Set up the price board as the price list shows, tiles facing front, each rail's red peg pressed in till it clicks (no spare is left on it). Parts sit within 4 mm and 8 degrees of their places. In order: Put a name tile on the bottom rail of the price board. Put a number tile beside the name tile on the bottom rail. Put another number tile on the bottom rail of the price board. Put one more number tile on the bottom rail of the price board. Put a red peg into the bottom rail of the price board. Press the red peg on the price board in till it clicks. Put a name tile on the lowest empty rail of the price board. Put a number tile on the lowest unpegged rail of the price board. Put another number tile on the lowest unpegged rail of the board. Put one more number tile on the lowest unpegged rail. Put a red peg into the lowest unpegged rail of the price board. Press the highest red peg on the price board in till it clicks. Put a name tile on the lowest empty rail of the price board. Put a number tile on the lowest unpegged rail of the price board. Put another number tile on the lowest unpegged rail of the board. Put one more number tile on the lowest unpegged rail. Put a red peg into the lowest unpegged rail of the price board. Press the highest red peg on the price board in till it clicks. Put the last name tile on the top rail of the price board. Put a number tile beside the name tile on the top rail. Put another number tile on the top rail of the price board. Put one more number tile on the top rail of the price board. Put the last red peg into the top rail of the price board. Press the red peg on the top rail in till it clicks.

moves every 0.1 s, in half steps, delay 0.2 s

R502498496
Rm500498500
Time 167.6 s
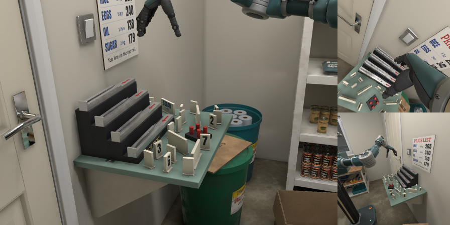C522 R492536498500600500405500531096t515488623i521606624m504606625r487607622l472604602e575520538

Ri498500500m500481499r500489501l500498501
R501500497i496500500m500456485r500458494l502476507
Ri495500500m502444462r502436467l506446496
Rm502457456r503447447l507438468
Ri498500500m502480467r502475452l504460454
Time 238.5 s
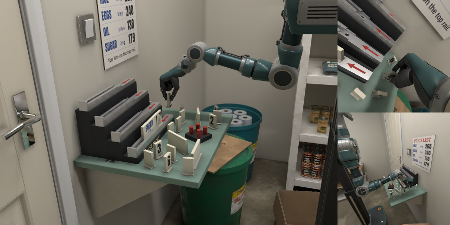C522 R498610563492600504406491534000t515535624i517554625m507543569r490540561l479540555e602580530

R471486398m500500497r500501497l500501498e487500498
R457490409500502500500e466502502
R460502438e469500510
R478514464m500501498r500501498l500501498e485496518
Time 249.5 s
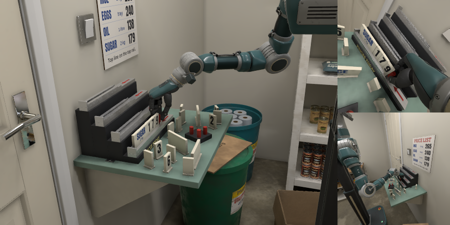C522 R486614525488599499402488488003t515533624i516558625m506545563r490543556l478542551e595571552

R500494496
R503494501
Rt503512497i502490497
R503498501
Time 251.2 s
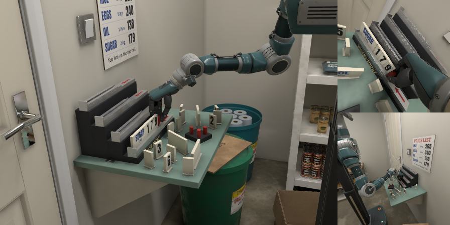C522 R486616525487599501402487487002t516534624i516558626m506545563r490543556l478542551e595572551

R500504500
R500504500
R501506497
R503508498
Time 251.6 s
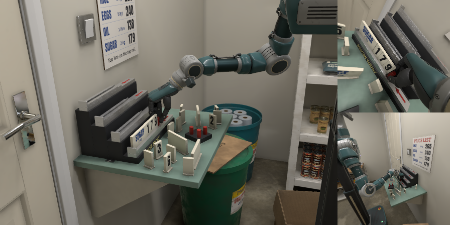C522 R485617525486599501402487487002t516534624i516558626m506545563r490543556l478542551e595572551

R505512497
R506512499
R505512497
hold
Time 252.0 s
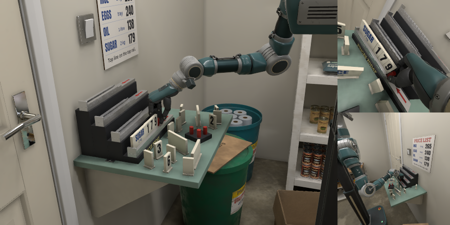C522 R485618525486599501402486487002t516535624i516558626m506545563r490543556l478542551e595572551

hold
hold
hold
R506508499t502526489i505473487
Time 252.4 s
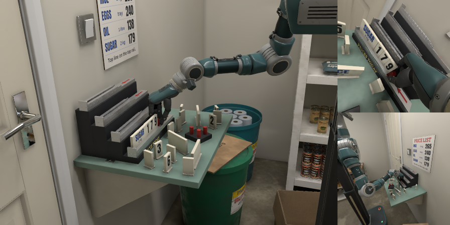C522 R485618525486599501402486487002t516535624i516558626m506545563r490543556l478542551e595572551

R506510499t503529487i506470485
R506514499
R507518500i506469485
R509522499
R509524499
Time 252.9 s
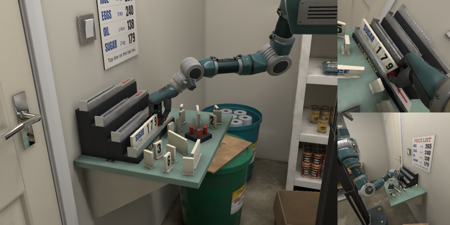C522 R485618525485599500402486487001t515535624i516558626m506545563r490543556l478542551e595572551

R509528499
hold
R509530499
R507528500
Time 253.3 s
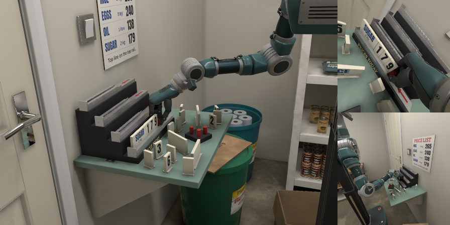C522 R486618525485599500402485487000t516537623i515560626m506545563r490543556l478542551e596572551

hold
hold
hold
R503514498502500499500t500513495i503482493
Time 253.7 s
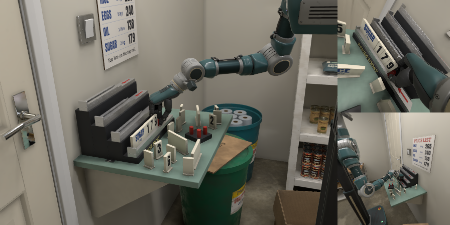C522 R486619525485599500402485487000t517539622i515561627m506545563r490543556l478542551e596572551

R503504498500500500500t499500500i500499500
R502502496t499499500i500501500
R501502497t500498500
R501502497501500502500t500497500i500500499
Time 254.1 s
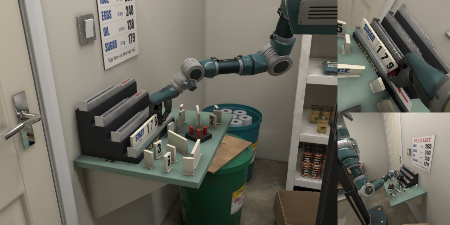C522 R486619525485599500402485487001t517539622i515564627m506545563r490543556l478542551e596572551

Rt500496500i500501499
R501502497t499489501i500506498m500498503r500498504l501498502
R498500497t498486502i500505498m500498505l501497503
R498490497t498485503i500502499m500499508r500498507l501498505
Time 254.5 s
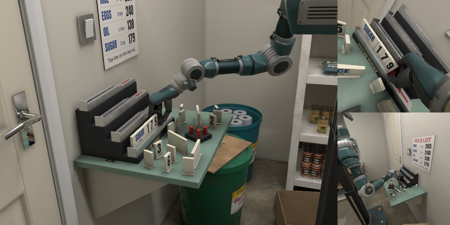C522 R486619525485599500402485487003t517537622i515565626m506545563r490543556l478542551e596572550

R501480497500502500500t497486503i500499500r500500504l500499503
R500470500496514500500t499499501i500500501m500501506r500499506l500500506
R500468500492530498500t501517497i502488497m500500502r500499502l500500503
R501476497489540497500t501506500i500498500m500500503r500499503l500500503
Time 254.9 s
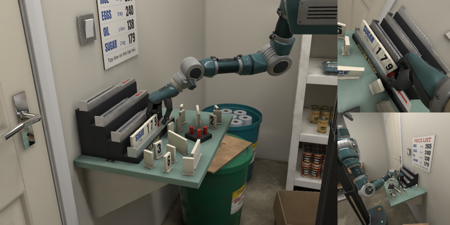C522 R485616525485599500402485489020t515521625i515568625m506543571r490541562l479539556e596573550

R501486497492538498500t501510498i501492498m500500501r500500501
R501494497495526499500t500495501i499505501
Ri499503501r500500501
Rt499495501m500500501
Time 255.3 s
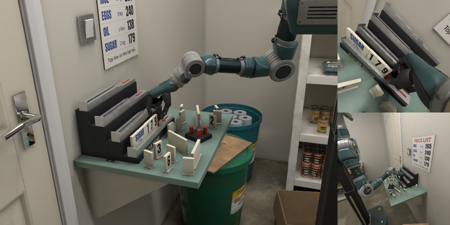C522 R485612525486599497402486515006t516532624i516562624m506543574r490540565l478539559e597577540

hold
R501500497500502500500t500503500i500498500
R502498496496516500500t500506500i500495500
R504498495491532501500i500495500
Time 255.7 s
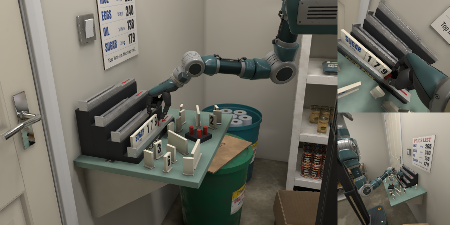C522 R485612525486599496402487517012t515528624i515566625m507543575r490540566l478539559e597577540

R507498496489540502500t500504500i501495500
R507500496489538502500t500504500i501494500
R505500497494526501500t500504500i501495500
Rt500504500i501495500
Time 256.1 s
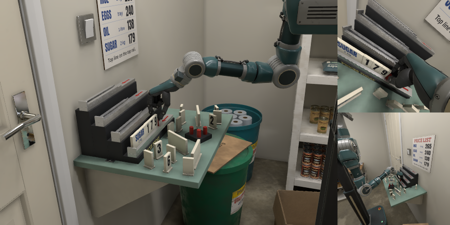C522 R486612524484598493409488539003t515534624i516561626m507543575r490540566l478539559e598580529

Rt500504500i501494500
Rt499504500i500495500
Rt500504500i500495499
Rt500504500i500497499
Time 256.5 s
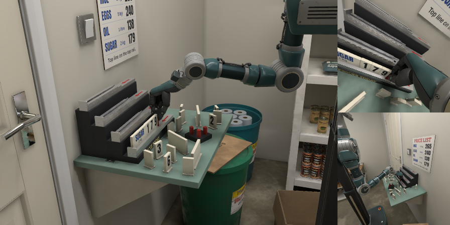C522 R486612524483598492412489546000t515538624i517554626m507543575r490540566l478539559e598581526

Rt501504498i501494498m500500499r500500499
Rt500504498i501494498m500500497r500500497l501501498
Rl501500497
R499502498502498499500m500500497r500500497l501500497
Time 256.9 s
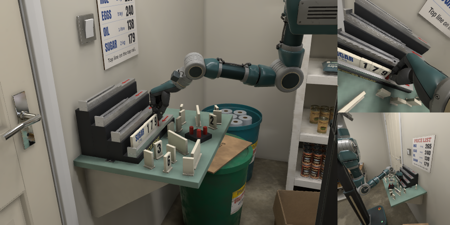C522 R486612524483598492412488546000t515540624i517552626m507543574r490540566l478539559e598581526

R499506498m500500497r500501498l500500498
R502510499499498498500r500501498l500501498
R505512497m500500498
R508514498
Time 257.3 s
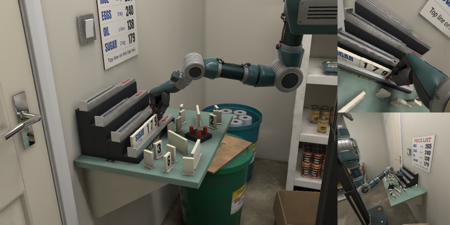C522 R486613524484598493411489545000t515540624i517551625m507543570r490540562l479539556e598581527

R510518497r500500499
R510522497
R508524498i501496499
R508524498501500497500
